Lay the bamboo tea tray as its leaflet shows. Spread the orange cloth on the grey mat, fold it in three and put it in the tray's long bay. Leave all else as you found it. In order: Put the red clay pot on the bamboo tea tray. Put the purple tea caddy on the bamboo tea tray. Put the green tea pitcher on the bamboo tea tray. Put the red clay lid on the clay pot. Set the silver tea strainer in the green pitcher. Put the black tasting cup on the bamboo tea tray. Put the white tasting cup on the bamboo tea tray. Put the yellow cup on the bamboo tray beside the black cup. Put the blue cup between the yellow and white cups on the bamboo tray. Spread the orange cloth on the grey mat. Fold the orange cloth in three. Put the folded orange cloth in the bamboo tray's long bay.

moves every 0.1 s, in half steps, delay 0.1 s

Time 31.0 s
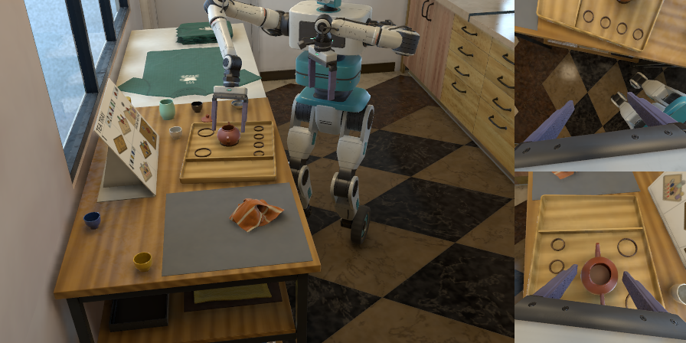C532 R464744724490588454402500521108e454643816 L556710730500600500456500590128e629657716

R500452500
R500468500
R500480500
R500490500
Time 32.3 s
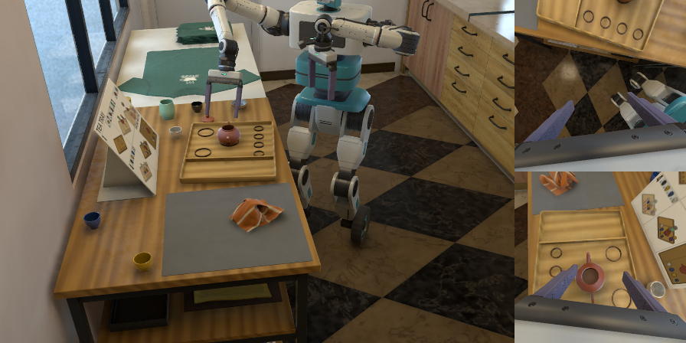C532 R456728725485587453403497526108e454637823 L556710730500600500456500590128e629657716

R414456521495516511500
R402450529495520513500e500484541
R392444538492522514500e503482546
R386438546492524514500e502484553
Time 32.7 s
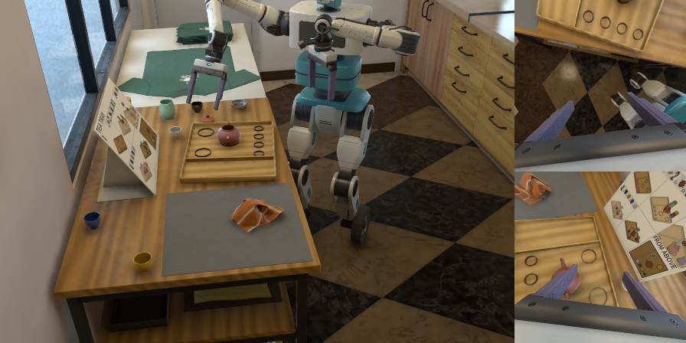C532 R436718730471583453408490539108e453635831 L556710730500600500456500590128e629657716

R382436560492528514500e501488555
R380434572493530512500e504492560
R378436582493532512500e502500564
R381440594491532511500e503504566
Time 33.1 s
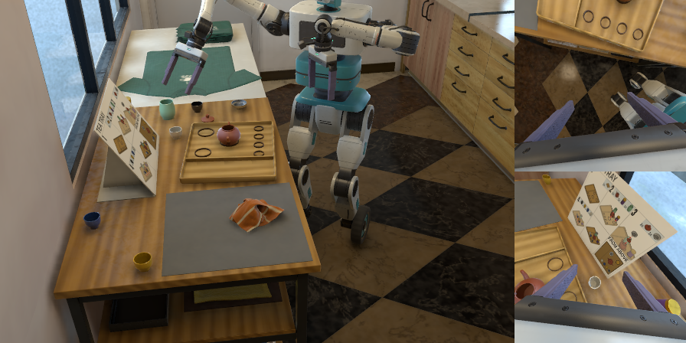C532 R409704744454577455419485557108e453632844 L556710731500600501456500590128e629657716

R386446604490534509500e505508567
R393454614491534507500e503516566
R399466619491534505500
R409480621493534501500
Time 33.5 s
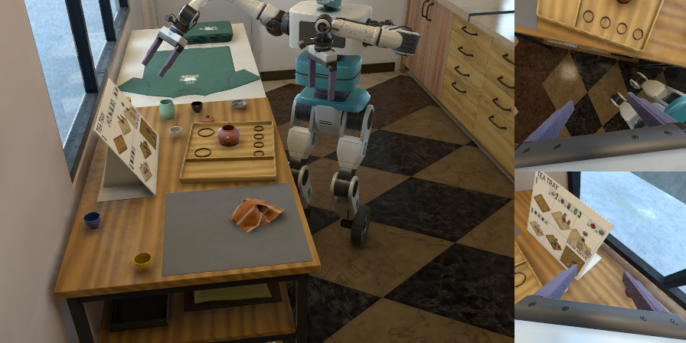C532 R385693767440571463437487576108e453635859 L556710730500600501456500590128e629657716

R420494621492534499500
R431506616493534497500
R443520608492530494500e498546542
R453532598492528493500e495556539
